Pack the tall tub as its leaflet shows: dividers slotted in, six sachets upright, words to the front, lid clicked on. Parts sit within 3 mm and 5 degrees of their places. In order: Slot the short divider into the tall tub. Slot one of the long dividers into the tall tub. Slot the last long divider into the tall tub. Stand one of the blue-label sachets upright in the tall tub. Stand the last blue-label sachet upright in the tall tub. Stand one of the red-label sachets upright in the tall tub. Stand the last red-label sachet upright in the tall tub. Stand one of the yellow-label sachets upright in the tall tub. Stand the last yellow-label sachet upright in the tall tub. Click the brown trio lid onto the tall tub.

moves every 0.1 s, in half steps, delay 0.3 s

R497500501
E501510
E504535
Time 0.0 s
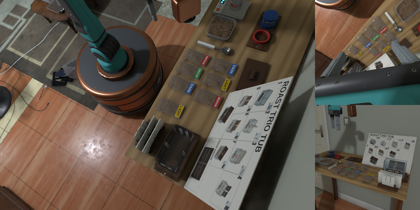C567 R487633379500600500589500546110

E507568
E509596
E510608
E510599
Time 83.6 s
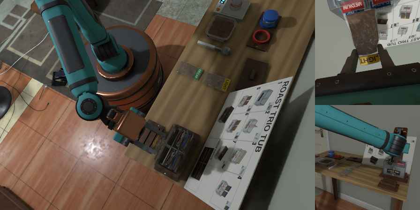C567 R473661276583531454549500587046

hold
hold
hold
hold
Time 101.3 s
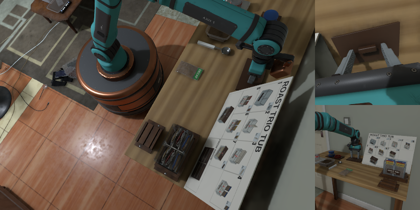C567 R561710355500600500542500591063

R496502502500500500460
R496502502500500500460
R498502501500500500460
R498502501500500500490
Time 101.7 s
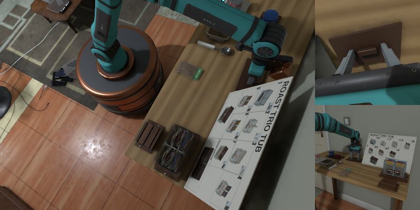C567 R561712355500600500542500591060

R498502501500500500490
R498502501500500500490
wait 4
R496480502
R491454504
R474420510
R454398519499502498500
R432390525
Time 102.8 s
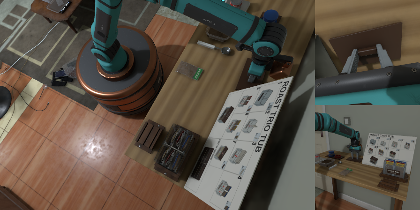C567 R561711355500600500542500591043

R412390528500502500500
R397398516500502500500
R386408499
R383422469501504502500
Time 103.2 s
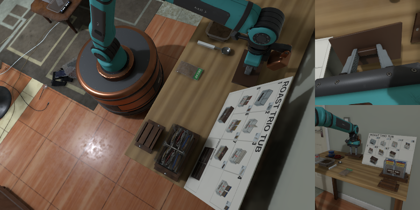C567 R554696357501600499543500590043

R384438443
R393456417
R399470398500502500500
R405482384500502500500
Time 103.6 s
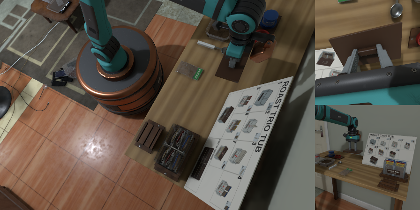C567 R537681356501600500544500590043

R408488378
R411490377498504501500
R411492377
R411492375
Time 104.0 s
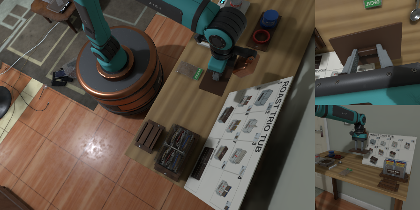C567 R521677341501600501545499589043

R410494375498502501500
R412496375
R411500375498502501500
R413504374
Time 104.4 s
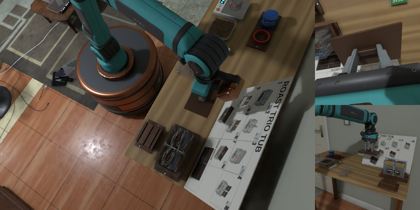C567 R508675321500600500547500588043

R413508376500504500500
R414510378
R417512385
R430512402498502501500
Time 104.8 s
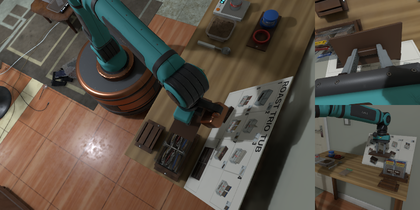C567 R495675301500600500547500588043

R444510424
R465506453
R480504477
R491500492
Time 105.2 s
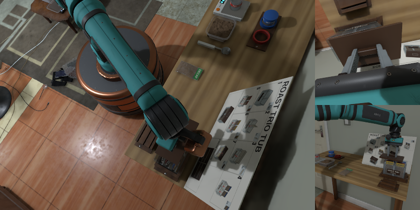C567 R483677284500600500549499587043

hold
hold
hold
R497510502499498498500
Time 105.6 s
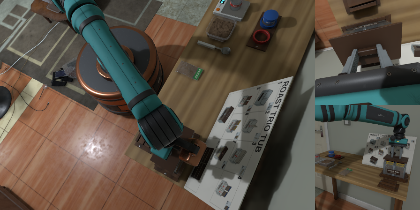C567 R480677280500600500549500587043

R496522505
R496528505
R495526503
R497518502
hold
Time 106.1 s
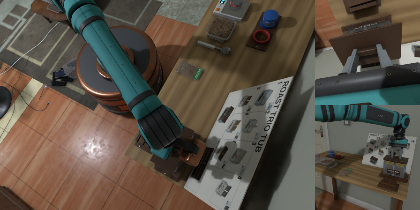C567 R479679280500600499549500587043

hold
hold
R498488501
R498472501
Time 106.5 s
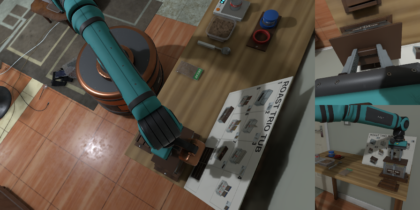C567 R479681280501600499548500587043

R498470501
R496476502
hold
hold
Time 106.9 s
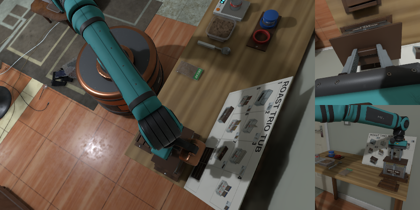C567 R480680280501600499548500588043

hold
R496510500502500499500
R496522500503500501500
R496528500
R497528499
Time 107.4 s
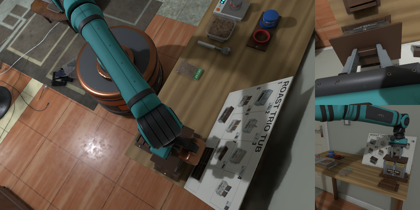C567 R479677280501600499548500588043

hold
hold
hold
hold
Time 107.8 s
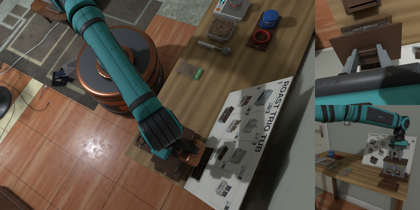C567 R479681280500600500548500588043

R496488502
R496472502
R498470501
R496476502
